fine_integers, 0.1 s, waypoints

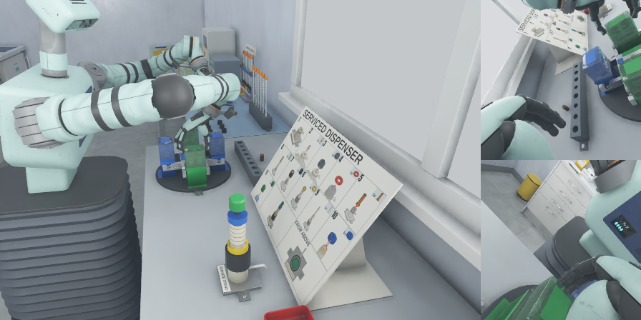R 419 -89 124, -1 0 -100, -100 -2 1, 60, tips 13 3 104, 18 75 105, 4 76 105. L 495 202 184, 0 0 -100, -60 80 0, 57, tips 12 -4 104, 18 -74 105, 3 -74 105. Base. Camera 384 -1005 544, 17 88 -45, 98 -19 -1
41908,-8868,12439,22455,-21924,-104,5969,1268,334,10445,1772,7539,10546,390,7587,10510,49516,20247,18425,9953,-29768,-46,5746,1222,-431,10438,1821,-7444,10537,350,-7431,10537,0,0,0

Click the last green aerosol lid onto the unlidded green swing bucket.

42025,-9523,15999,22522,-21856,-147,7621,1267,-434,10434,1776,8283,10552,389,8320,10512,49522,20235,18409,9951,-29764,-51,5824,1227,-356,10417,1823,-7425,10538,349,-7466,10445,18,34,-5
